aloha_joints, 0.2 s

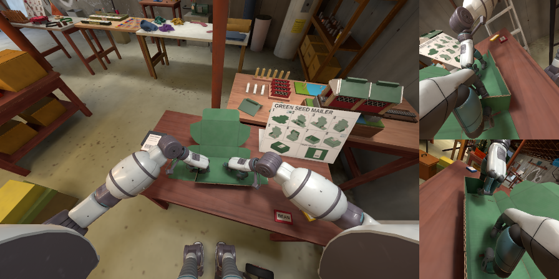R joints 13 48 -38 121 43 -52 -8, 427 -136 0, 1 1 -100, 59 81 1, 16, tips 24 33 132, 26 83 133, 9 55 93. L joints 24 37 -41 117 60 -72 -41, 422 51 33, 0 1 -100, -4 100 1, 0, tips 21 -40 133, 29 -59 133, 8 -57 78. Torso joints 554. Base. Head 0 54. Camera 118 0 745, 59 0 -81, 0 -100 0
[0.413, 0.647, -0.713, 2.048, 1.053, -1.248, -0.710, 0.00, 0.021, -0.040, 0.133, 0.029, -0.059, 0.133, 0.008, -0.057, 0.078, 0.234, 0.845, -0.667, 2.115, 0.751, -0.904, -0.135, 0.13, 0.024, 0.033, 0.132, 0.026, 0.083, 0.133, 0.009, 0.055, 0.093, 0.554, 0.000, 0.000, 0.000, 0.000, 0.942]

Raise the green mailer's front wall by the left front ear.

[0.406, 0.648, -0.710, 2.046, 1.047, -1.232, -0.717, 0.00, 0.027, -0.061, 0.123, 0.032, -0.043, 0.121, 0.009, -0.056, 0.079, 0.234, 0.836, -0.674, 2.092, 0.745, -0.886, -0.151, 0.14, 0.024, 0.033, 0.135, 0.025, 0.084, 0.136, 0.009, 0.054, 0.093, 0.552, 0.000, 0.000, 0.000, 0.000, 0.942]
